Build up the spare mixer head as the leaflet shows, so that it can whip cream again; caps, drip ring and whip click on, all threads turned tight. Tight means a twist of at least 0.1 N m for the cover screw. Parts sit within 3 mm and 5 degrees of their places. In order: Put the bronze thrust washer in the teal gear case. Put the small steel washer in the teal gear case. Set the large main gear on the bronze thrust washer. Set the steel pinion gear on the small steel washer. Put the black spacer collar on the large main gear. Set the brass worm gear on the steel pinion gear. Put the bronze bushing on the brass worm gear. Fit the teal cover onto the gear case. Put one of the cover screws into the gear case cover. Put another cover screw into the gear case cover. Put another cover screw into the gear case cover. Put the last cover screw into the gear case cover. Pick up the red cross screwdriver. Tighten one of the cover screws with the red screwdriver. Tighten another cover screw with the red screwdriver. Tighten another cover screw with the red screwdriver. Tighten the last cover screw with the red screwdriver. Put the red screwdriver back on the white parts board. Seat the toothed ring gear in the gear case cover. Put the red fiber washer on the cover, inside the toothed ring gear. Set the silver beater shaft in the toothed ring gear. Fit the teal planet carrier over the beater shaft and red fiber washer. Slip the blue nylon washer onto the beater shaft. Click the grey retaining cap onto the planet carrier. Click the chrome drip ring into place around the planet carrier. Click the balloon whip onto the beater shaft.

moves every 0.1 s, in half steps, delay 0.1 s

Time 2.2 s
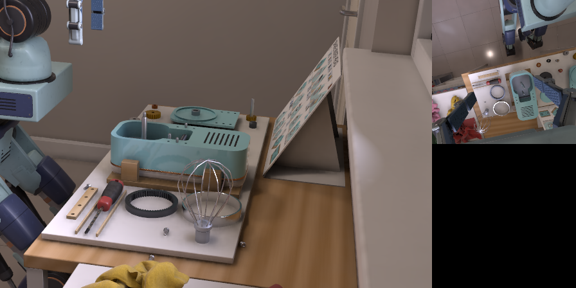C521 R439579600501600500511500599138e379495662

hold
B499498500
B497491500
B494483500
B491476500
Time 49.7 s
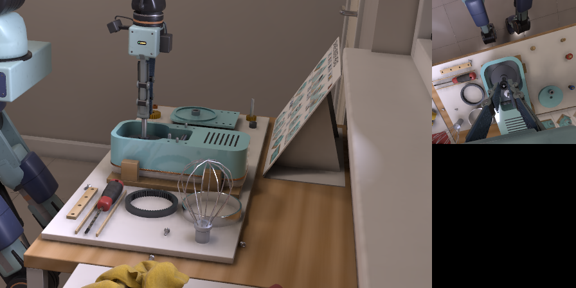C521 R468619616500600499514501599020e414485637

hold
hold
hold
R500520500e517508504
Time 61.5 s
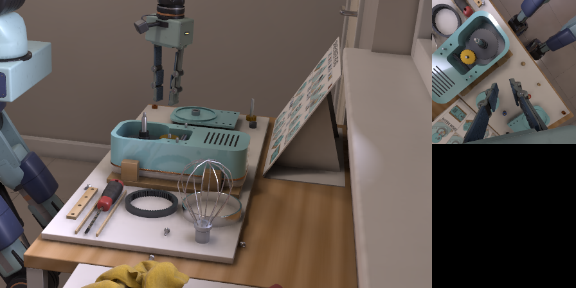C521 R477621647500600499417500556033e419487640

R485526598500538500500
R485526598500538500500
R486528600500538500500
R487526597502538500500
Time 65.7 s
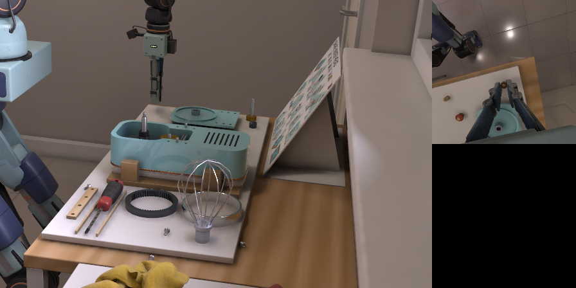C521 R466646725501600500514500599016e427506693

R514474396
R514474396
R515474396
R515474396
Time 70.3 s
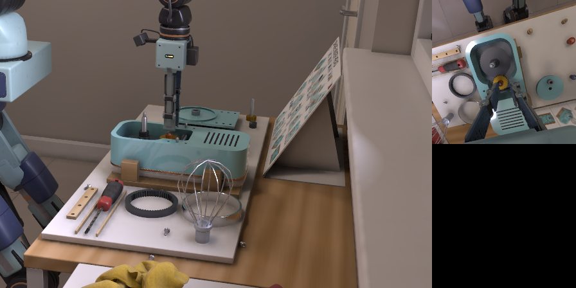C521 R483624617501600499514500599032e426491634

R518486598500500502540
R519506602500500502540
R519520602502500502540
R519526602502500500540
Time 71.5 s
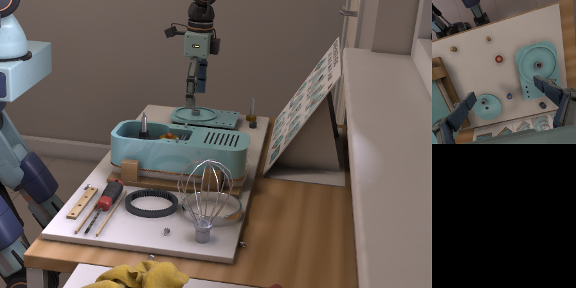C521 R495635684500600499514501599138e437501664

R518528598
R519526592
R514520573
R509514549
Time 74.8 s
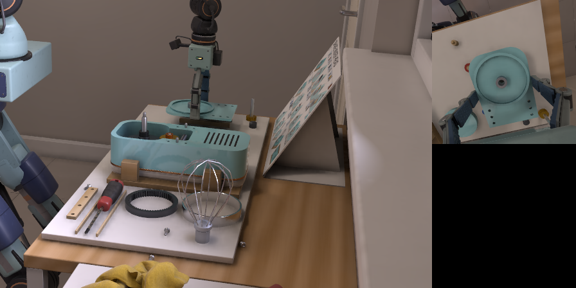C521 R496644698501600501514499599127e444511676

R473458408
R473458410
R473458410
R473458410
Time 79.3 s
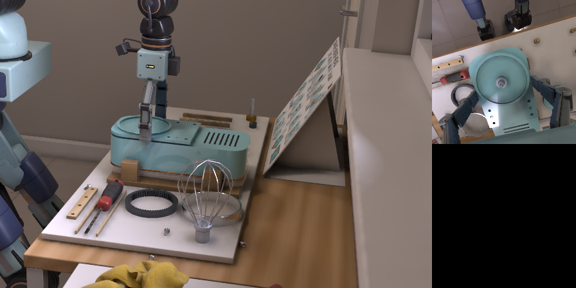C521 R473631615500600500515500599127e425491633

hold
hold
hold
R500496500
hold
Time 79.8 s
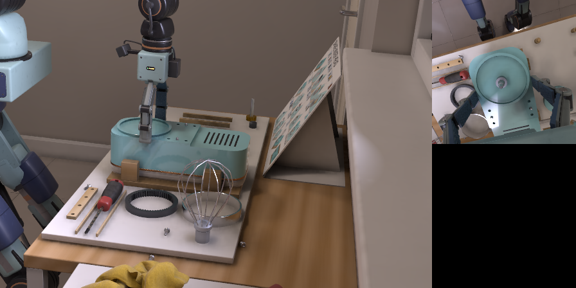C521 R473632615499600500515500599127e426492633

hold
hold
R500500502500500500511
hold
hold
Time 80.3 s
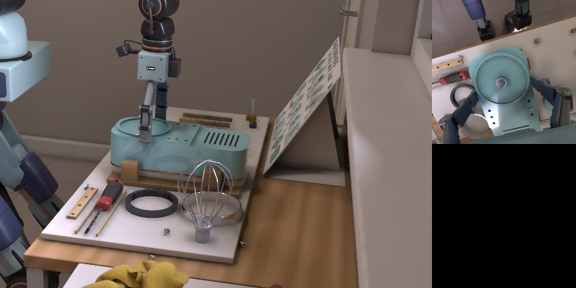C521 R473632615499600500515500599130e426492632

hold
R498488500
R500468500
R501444496500500498500
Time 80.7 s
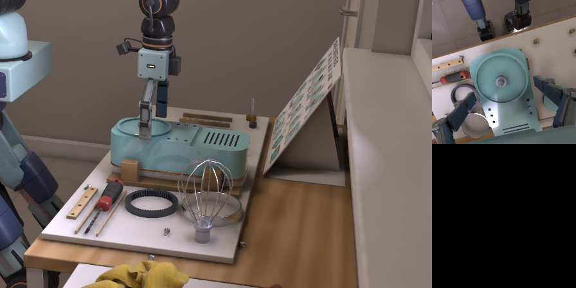C521 R473630615499600500515500599138e425491633

R502426489
R501430469500500498460
R507454439499500494460
R512488415500500492460
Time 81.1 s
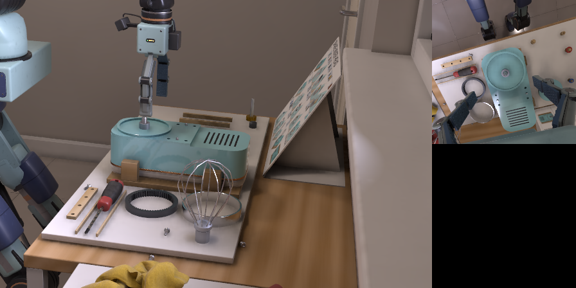C521 R473615610502600500514500599131e415486635

R512520407500500492460
R510538408498500490460
R510544408497500488460
R510544408497500488460
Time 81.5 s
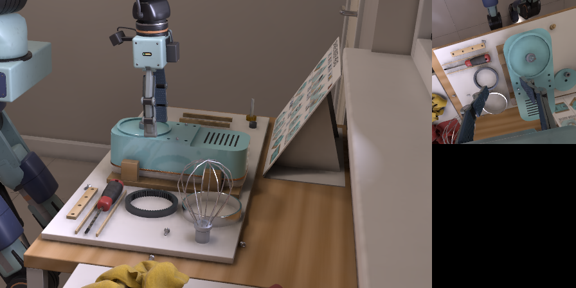C521 R476620590508600500514499599076e418489626

R510544408497500488460
R510546410497500488473
R511548411496500491500
R511552413496500491500
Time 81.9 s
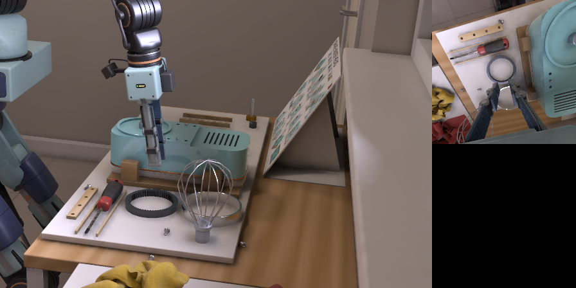C521 R478630570516599499514499599027e422496611

R510554416497502488500
R510554416497502488500
R513552423498500490500
R517546441498500492500
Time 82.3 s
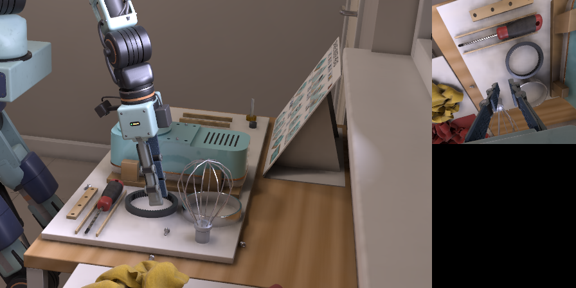C521 R481641551523597497514499599027e423508596

R519536465
R517520484
R509508496498500498500
hold
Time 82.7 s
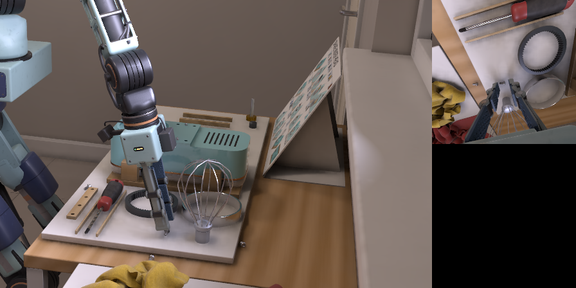C521 R485648544525597497514499599027e425517588

hold
hold
R502508498
R505514497
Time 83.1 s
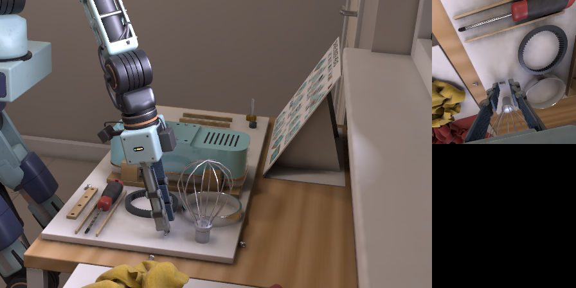C521 R485648544526597496514500599027e425517588

R505516497
R506514499
R504508499
hold
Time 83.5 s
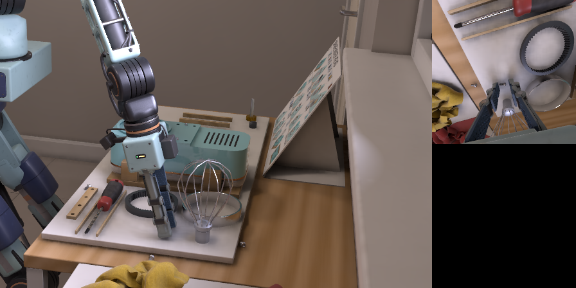C521 R486651544526597497514500599027e426519587

hold
R500500500500500500473
hold
hold
hold
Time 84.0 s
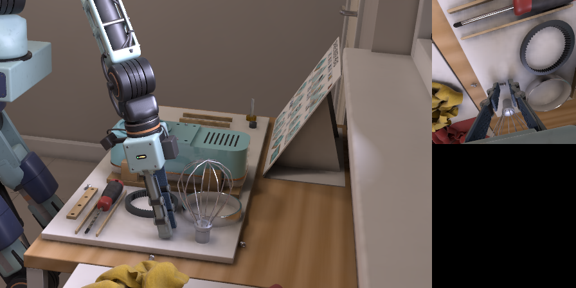C521 R486651544526597496514500599020e426519587

hold
R500506500
hold
hold
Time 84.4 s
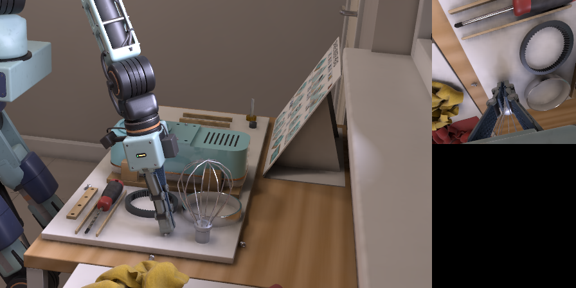C521 R486651544526597496514500599003e426519587

hold
hold
R492490502
R482476504
R468476511
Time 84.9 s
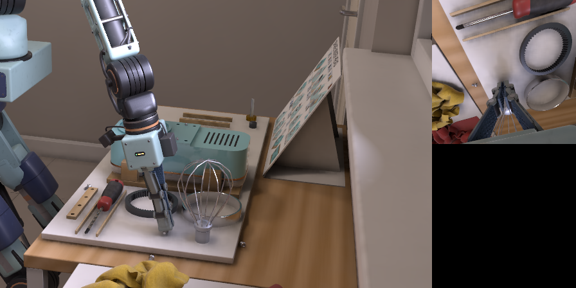C521 R485649544526597496514500599003e426518587

R453492521
R458508522
R471516515
R485520507
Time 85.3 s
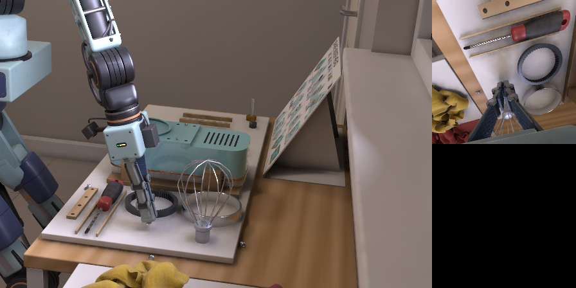C521 R476648548526597496514500599003e420513588

R495518503
R500512502
hold
hold
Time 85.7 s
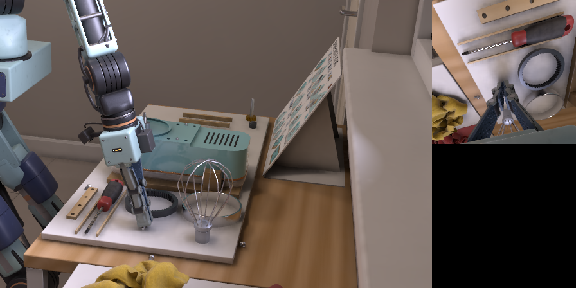C521 R475651548526597496514500599002e420514586

R500500500
hold
hold
hold
R502500500500500500520
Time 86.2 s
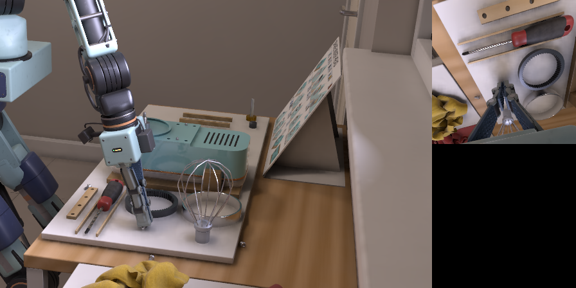C521 R475651548526597496514500599002e419514586

hold
R500502500
hold
hold
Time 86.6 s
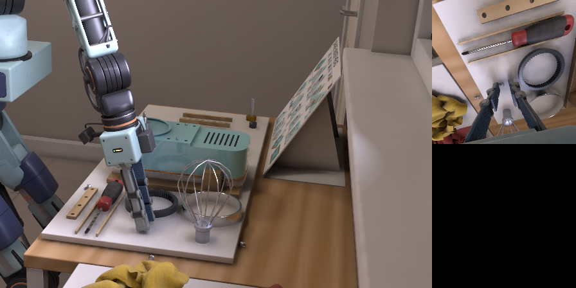C521 R475651548525597497514500599026e420514586

hold
R500496500500502500506
R500484502500504500500
R500476502500514502500
R500480502501534506500
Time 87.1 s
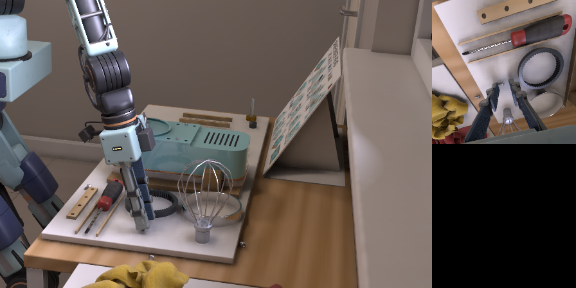C521 R475649548526597496516500599032e419513587

R500488502504550509500
R501490504505560511500
R500488502505566511500
R501488504507568511500
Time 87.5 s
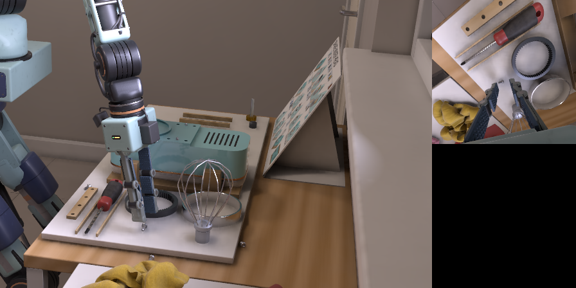C521 R475646549518598491548499588032e428510597

R501490504506568509500
R499492506508568508500
R501496506510566508500
R501502504510568506500
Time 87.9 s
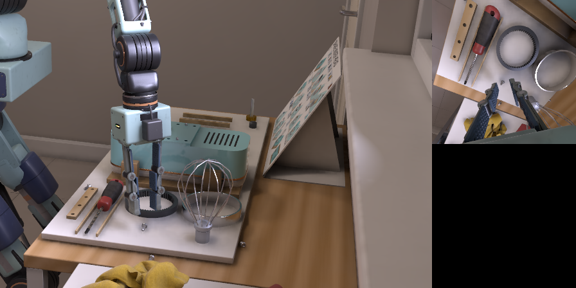C521 R475644550507599491585499552032e439512608

R501510504509568504500
R499516506511564502500
R501520504508554500500
R504520501506536501500
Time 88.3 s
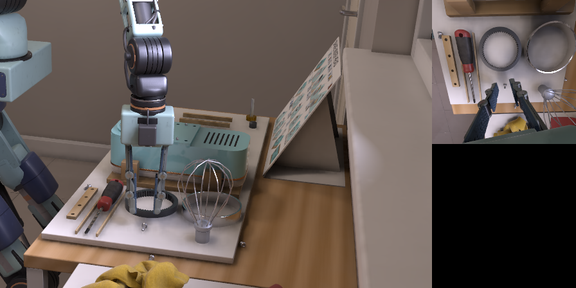C521 R475645551501600497600500504032e445518611

R508516500504518499500
R504510499500508500500
hold
hold
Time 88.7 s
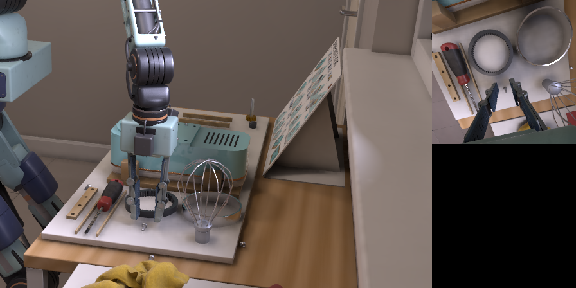C521 R476649551500600500599500485032e448522610

hold
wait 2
R500500498
hold
hold
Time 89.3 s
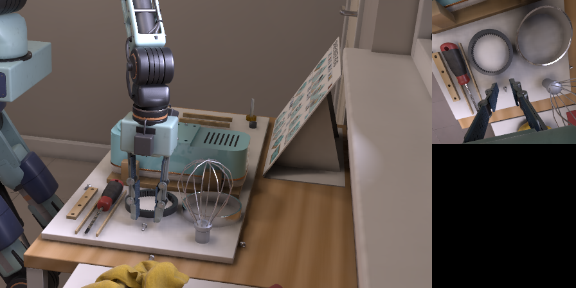C521 R476649551500600500599500485032e448522610

hold
R500502498500506500500
R501504496500512500486
R501508496500510500500
R500510498500506500500
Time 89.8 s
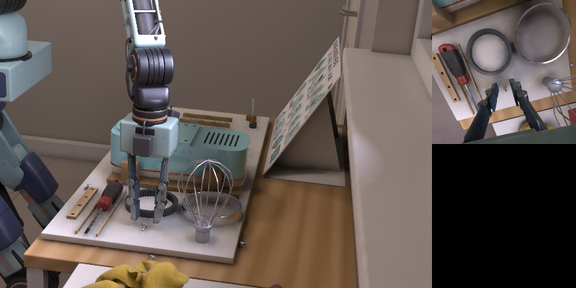C521 R476649551500600500598500481032e448522610

R500512498
R500514500
R500510500
hold
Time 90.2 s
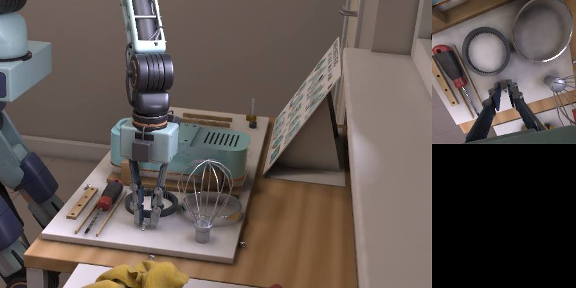C521 R476652550500600500598500478018e449524609

hold
R500500500500500500482
hold
hold
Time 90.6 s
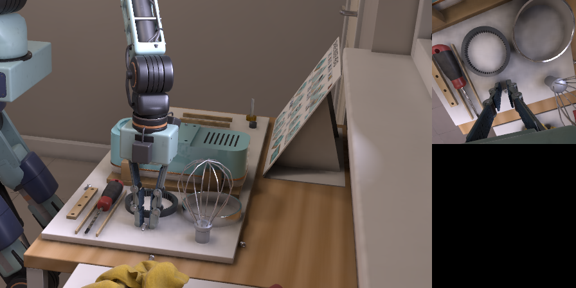C521 R476652550500600500598500478011e449524609

hold
hold
hold
hold
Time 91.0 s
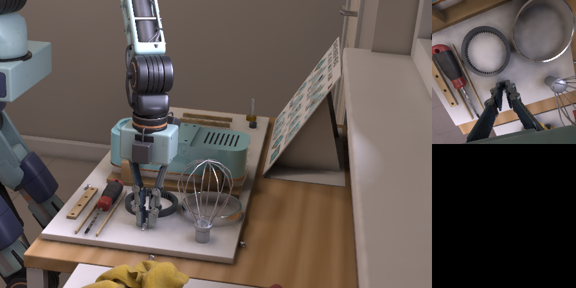C521 R476652550500600500598500478009e449524609

hold
R497480503
R495462507504502499500
R503460522516506496500
R508470535529510491500
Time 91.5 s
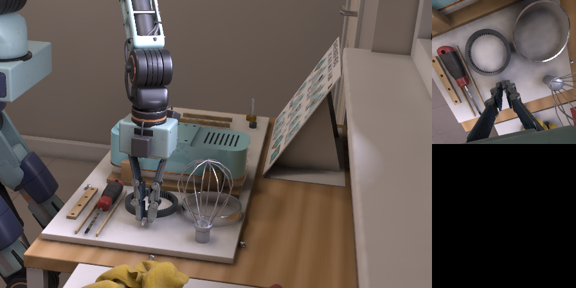C521 R476648551501600501597499478009e448521610

R514472546539514489500
R516470552542514486500
R518468553542514484500
R516468552542516484500
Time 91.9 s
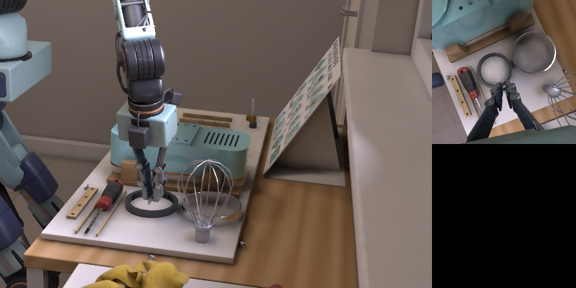C521 R478641560508596525595500469009e442520603

R516466552543516482500
R518468551541514483500
R517468549541514481500e478510468
R517468549538514479500
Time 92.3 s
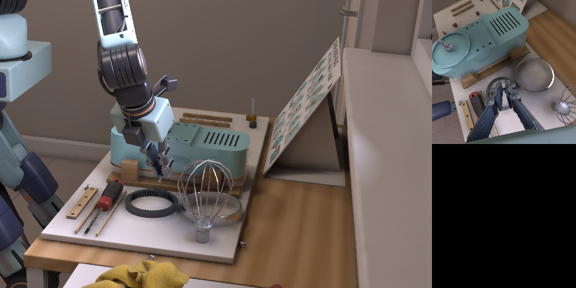C521 R482634572524583551591500458009e436520595

R515468550538514479500
R515468548538514479500
R517468547538514477500
R517468549536514478500
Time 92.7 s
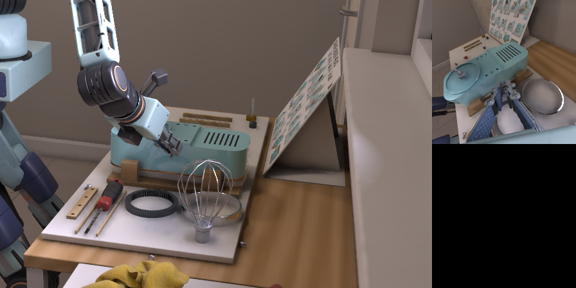C521 R485627583541560568586500449009e431522589

R515478548534514476500
R512492542530512479500
R509500533523510483500
R507502521516506488500
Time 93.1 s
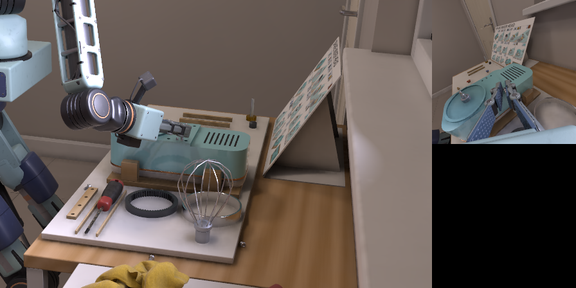C521 R488622593556534576580500441009e427526582

R505500511509504494500
hold
hold
hold
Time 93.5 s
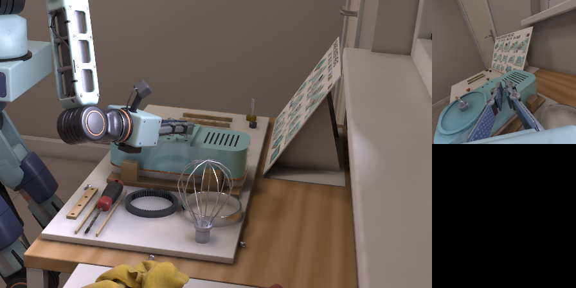C521 R489622596560525576578500438009e426530580

R500502500
R500506502
R501508504
R501510504
R500510502
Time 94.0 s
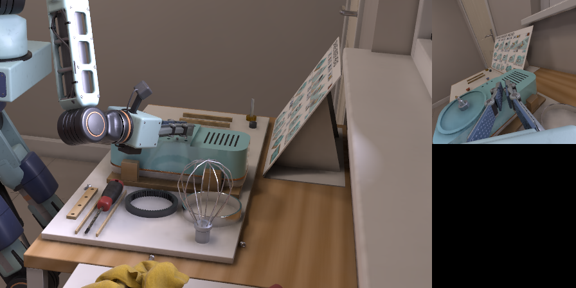C521 R489623597560525576578500438009e426530579

R500510500
R500508500
R500508500
R500508500
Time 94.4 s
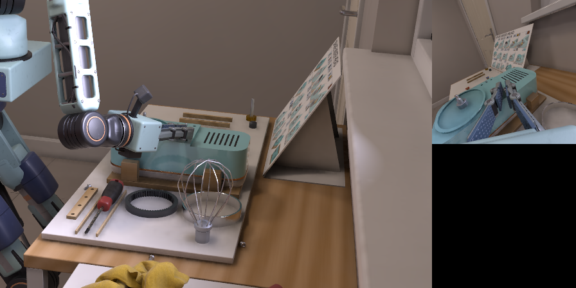C521 R489626597560525576578500438009e427532579

R500506500
R500504500
hold
hold
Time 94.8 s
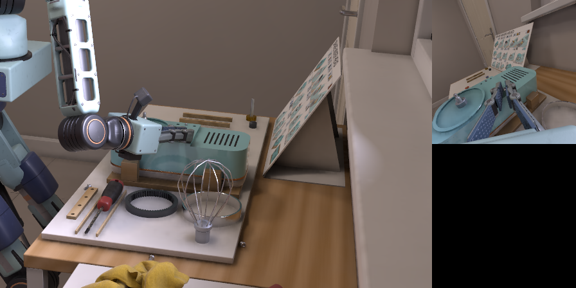C521 R489627597560525576578500438009e427533578

R500502500500500500510
R500502500500500500507
hold
hold
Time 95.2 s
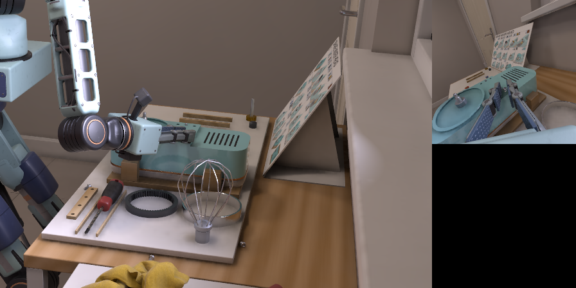C521 R489627597560525576578500438017e427533578

R499498496498500500511
R495484487497498503500
R490470474493494506500
R489468451482488512500
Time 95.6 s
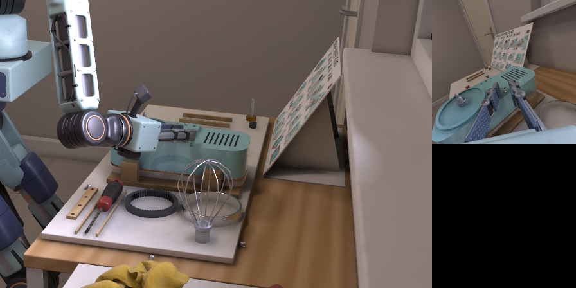C521 R489625595559527576579500439028e427531579

R488472431473480516500
R488472421469478519500
R490474418468478522500
R488474421468478520500
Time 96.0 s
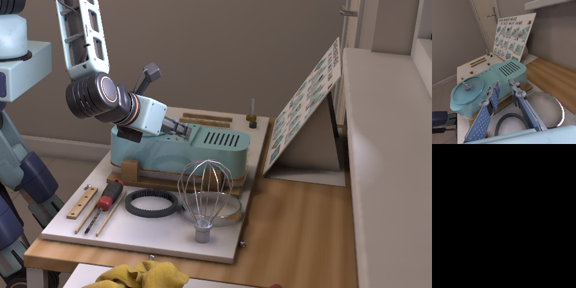C521 R486618580544549576587499450028e427525583

R487472417465476516500
R487472415464476514500
R489474416464476514500
R489474416462476513500
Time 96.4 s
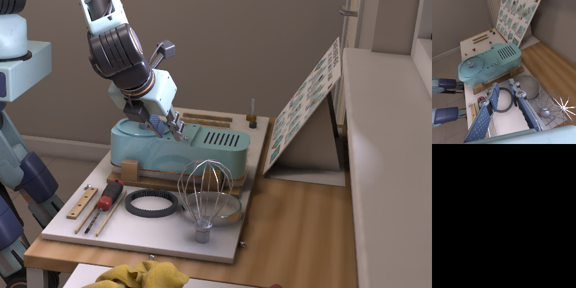C521 R483612561524572565594499466028e430525585

R487476417461476511500
R488484419463478508500
R489502425467480507500
R490538430468482505500
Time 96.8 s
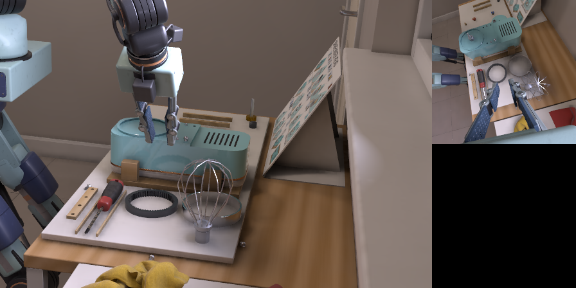C521 R481607543508589545599500483027e433528586

R492572438470484503500
R492592448474486502500
R495598458480488501500
R494600464482490502500e520540499
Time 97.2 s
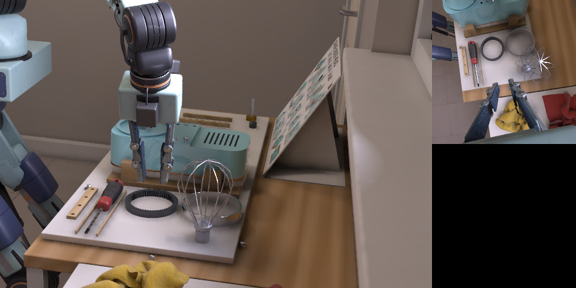C521 R480622530502596527600500495028e436534585

R494600466482490500500e520538498
R500598473484490500500e516538498
R506588480485492499500e517536502
R513566495
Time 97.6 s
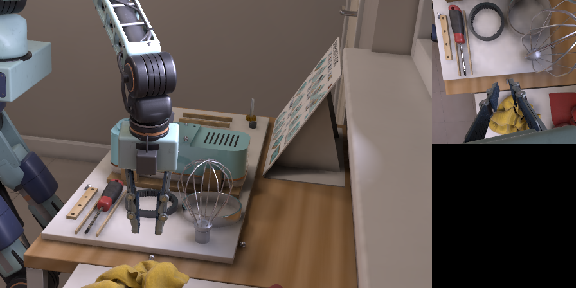C521 R479643523500599515600500502028e439543584

R516540507
R510518506
hold
hold
